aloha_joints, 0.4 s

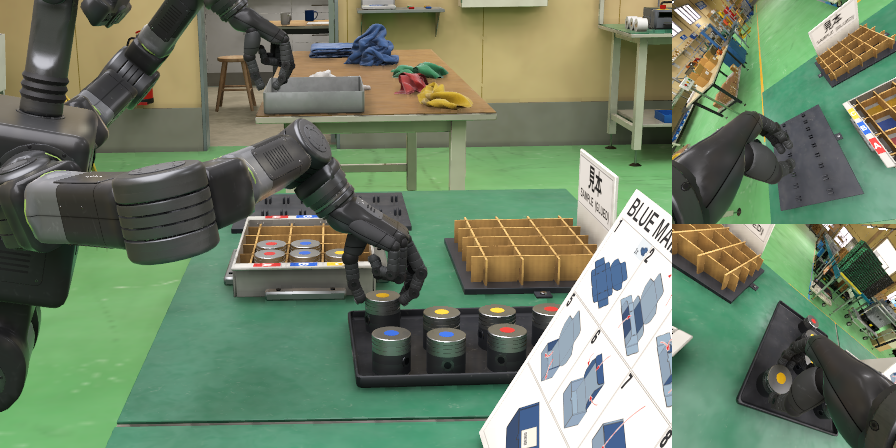R joints 120 62 -100 122 -118 81 -102, 518 -263 45, 3 0 -100, 97 -26 3, 43, tips 15 17 124, 24 75 126, 6 75 125, -10 41 66, -21 39 60. L joints 131 69 -69 109 92 -103 39, 441 334 257, 0 0 -100, -100 1 0, 13, tips 15 -32 124, 23 -61 125, 6 -61 125, -10 -40 65, -21 -39 60. Torso joints 149. Base. Camera 233 -1532 486, 17 95 -26, 98 -18 -2
[2.285, 1.210, -1.207, 1.908, 1.602, -1.793, 0.686, 0.14, 0.015, -0.032, 0.124, 0.023, -0.061, 0.125, 0.006, -0.061, 0.125, -0.010, -0.040, 0.065, -0.021, -0.039, 0.060, 2.097, 1.076, -1.749, 2.135, -2.056, 1.406, -1.777, 0.45, 0.015, 0.017, 0.124, 0.024, 0.075, 0.126, 0.006, 0.075, 0.125, -0.010, 0.041, 0.066, -0.021, 0.039, 0.060, 0.149, 0.000, 0.000, 0.000]

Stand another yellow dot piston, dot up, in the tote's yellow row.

[2.286, 1.210, -1.206, 1.908, 1.602, -1.794, 0.686, 0.14, 0.015, -0.033, 0.124, 0.023, -0.061, 0.125, 0.006, -0.061, 0.125, -0.010, -0.040, 0.066, -0.021, -0.039, 0.059, 2.139, 1.074, -1.760, 2.129, -2.024, 1.413, -1.788, 0.27, 0.016, 0.033, 0.121, 0.023, 0.067, 0.124, 0.006, 0.068, 0.124, -0.010, 0.041, 0.061, -0.020, 0.039, 0.056, 0.148, 0.000, 0.000, 0.000]
